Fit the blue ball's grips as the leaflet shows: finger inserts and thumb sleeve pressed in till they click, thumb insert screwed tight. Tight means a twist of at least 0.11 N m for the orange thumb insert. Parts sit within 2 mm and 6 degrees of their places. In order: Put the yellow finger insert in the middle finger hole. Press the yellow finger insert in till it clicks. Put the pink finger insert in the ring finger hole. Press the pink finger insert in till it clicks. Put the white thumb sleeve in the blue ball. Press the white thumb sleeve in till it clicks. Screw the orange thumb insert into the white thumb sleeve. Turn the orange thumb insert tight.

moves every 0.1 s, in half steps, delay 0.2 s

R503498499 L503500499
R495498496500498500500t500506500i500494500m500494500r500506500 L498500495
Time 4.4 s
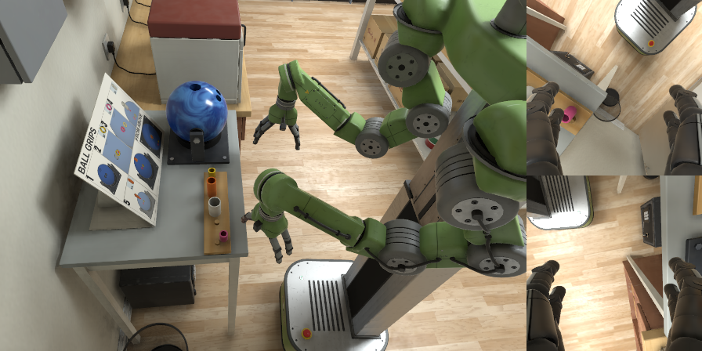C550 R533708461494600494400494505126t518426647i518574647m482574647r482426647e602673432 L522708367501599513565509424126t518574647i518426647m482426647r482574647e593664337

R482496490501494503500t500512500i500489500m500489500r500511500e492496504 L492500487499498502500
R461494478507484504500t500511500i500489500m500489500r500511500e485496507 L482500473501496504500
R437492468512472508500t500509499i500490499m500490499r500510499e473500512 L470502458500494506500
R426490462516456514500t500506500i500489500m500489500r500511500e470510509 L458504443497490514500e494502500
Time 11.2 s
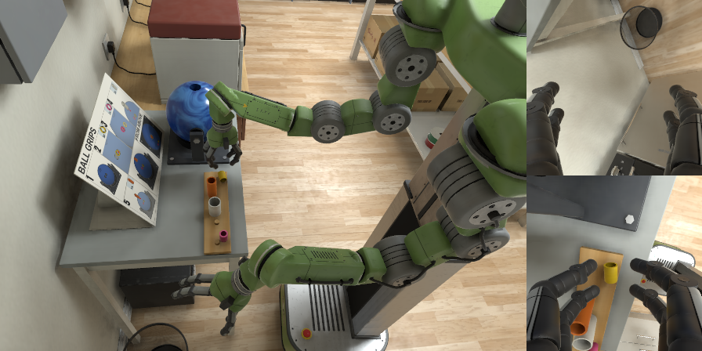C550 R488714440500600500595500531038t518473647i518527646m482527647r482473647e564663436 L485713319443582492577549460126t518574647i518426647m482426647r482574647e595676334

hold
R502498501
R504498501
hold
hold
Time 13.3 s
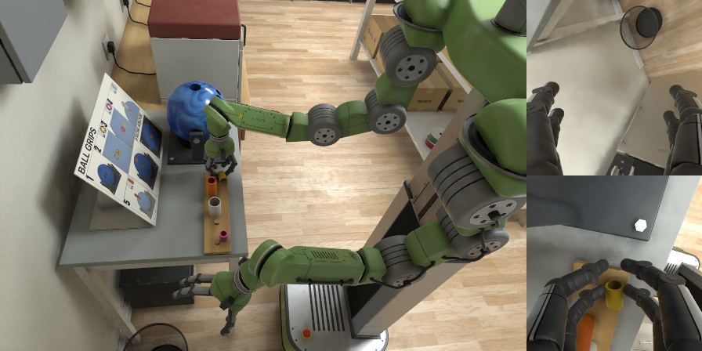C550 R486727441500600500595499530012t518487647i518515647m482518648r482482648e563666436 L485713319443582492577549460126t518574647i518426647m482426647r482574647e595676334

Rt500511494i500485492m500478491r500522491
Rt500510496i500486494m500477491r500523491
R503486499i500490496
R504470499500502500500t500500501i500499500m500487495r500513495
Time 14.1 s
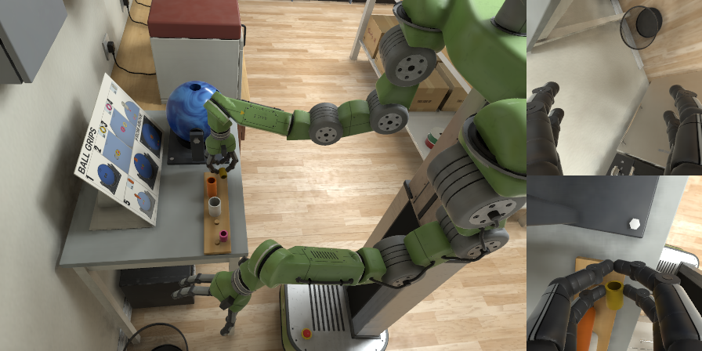C550 R487721441500600502596500528000t518492645i518507644m482517647r482482647e565665436 L484713319443582492577549460126t518574647i518426647m482426647r482574647e595676334

R534414537536544506500t500511495i500486493m500477490r500523490
R524426546540552505500t500508496
R517438550544556507500t500500499i500499500m500487495r500513495
R509446554548558508500t500495502i500506503m500493498r500507498
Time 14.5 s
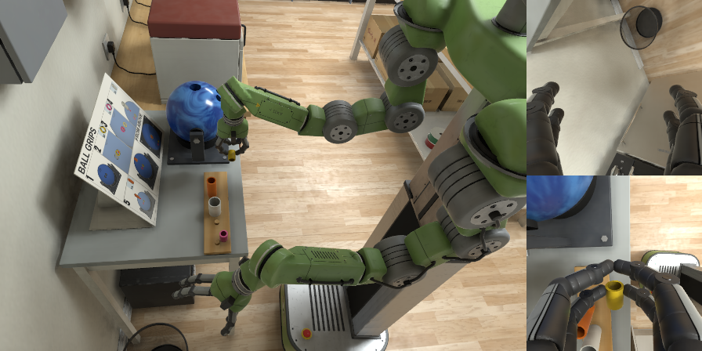C550 R496702447498597522600502504000t518494644i518506643m482517647r482483647e572660433 L485712319443582492577549460126t518574647i518426647m482426647r482574647e595676334

R505450554548558508500i500506502
R503452558548558508500t500499500i500502500m500490496r500511496
R502454564548558508500t500506497i500492496m500482493r500518493
R499454571546556507500t500510495i500486493m500477490r500523490
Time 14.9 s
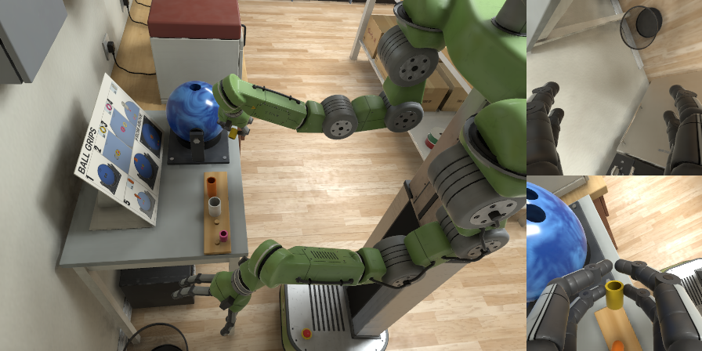C550 R498689459508585552592514464003t518490645i518510645m482518647r482482647e568654432 L484713319443582492577549460126t518574647i518426647m482426647r482574647e595676334

R495456583542550508500t500508497i500488495
R490456592538542507500t500503499i500495498m500482493r500518493
R486464590528532505500t500496502i500505503m500492498r500508498e444474529 Le498502499
R483474581518520504500t500495502i500506503m500493498r500507498
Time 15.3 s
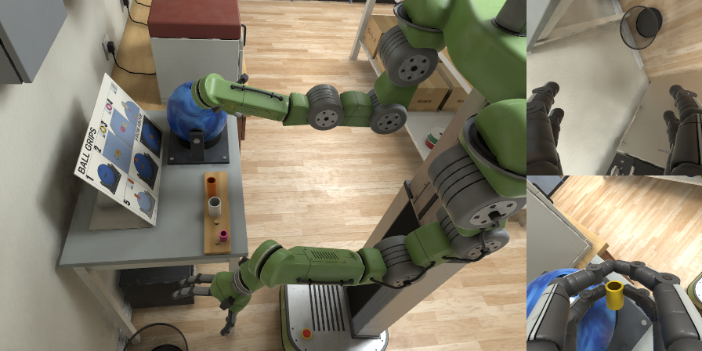C550 R498679476530565570569535437000t518494643i518506642m482517647r482483647e556646433 L485713319443582492577549460126t518574647i518426647m482426647r482574647e595676334

R483488556511510504500i500505502
R486498529506504502500t500503499i500496498m500486495r500515495
R492500510t500509496i500487494m500479491r500522491
Rt500510495i500486493m500477490r500523490
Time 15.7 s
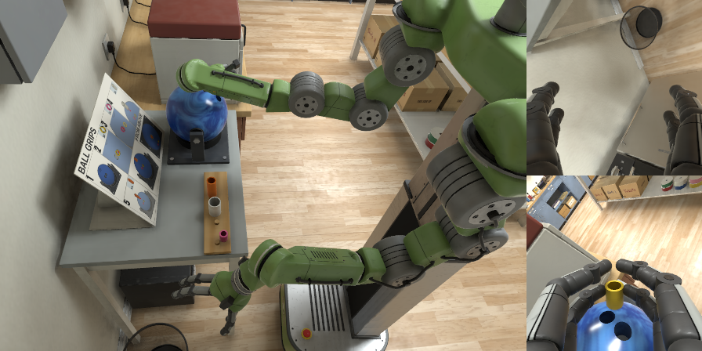C550 R494673493542555573556547432005t518490645i518511645m482518647r482482647e545642439 L484713319443582492577549460126t518574647i518426647m482426647r482574647e595677334

Ri500490495
Rt500499500i500501500m500487495r500513495
Rt500495502i500507503m500493498r500507498
hold
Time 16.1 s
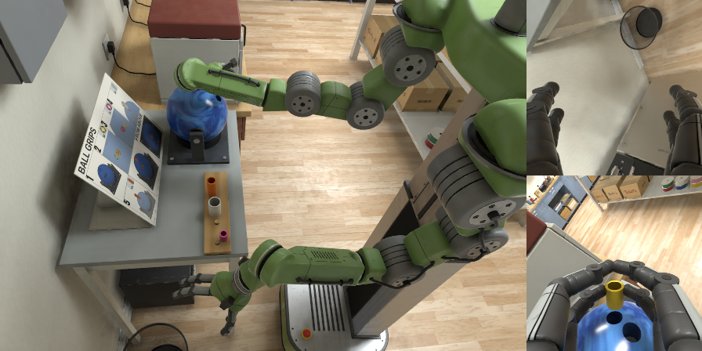C550 R493673494542554573556548432000t518494643i518505643m482517647r482483647e544642440 L485713319443582492577549460126t518574647i518426647m482426647r482574647e595677334

R496506499501500503500t500499500i500502500m500489496r500510496
R491512497500500506500t500506497i500491496m500482493r500518493
R487512495t500510495i500486493m500477490r500523490
R486512497t500509497i500488495
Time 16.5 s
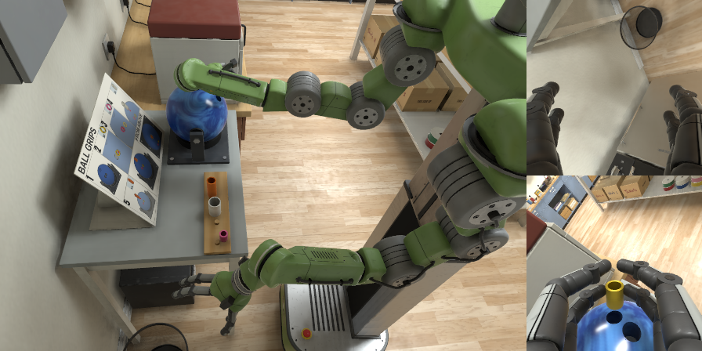C550 R492674494541554573556548432005t518490645i518511645m482518647r482482647e544643440 L485713319443582492577549460126t518574647i518426647m482426647r482574647e595677334

R488512498501500503500t500503499i500495498m500482493r500518493
R490510499t500496502i500505503m500492498r500508498
R490510499t500495502i500506502m500493498r500507498
R492508497
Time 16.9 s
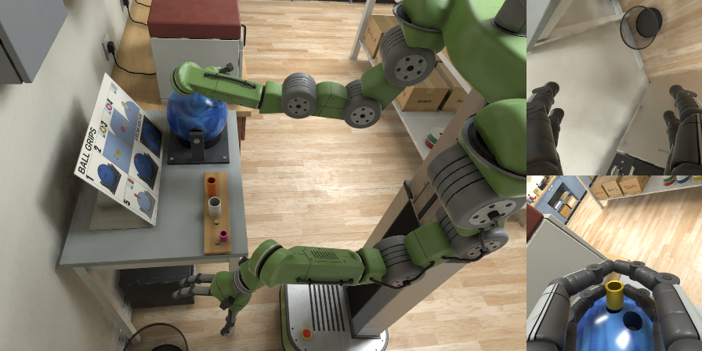C550 R489677493540555573554550432000t518494644i518506643m482517647r482483647e541644440 L485713319443582492577549460126t518574647i518426647m482426647r482574647e595677334

R497504497t500503499i500496498m500486495r500514495
Rt500509496i500487494m500478491r500522491
Rt500510495i500487494m500477490r500523490
Rt500507497
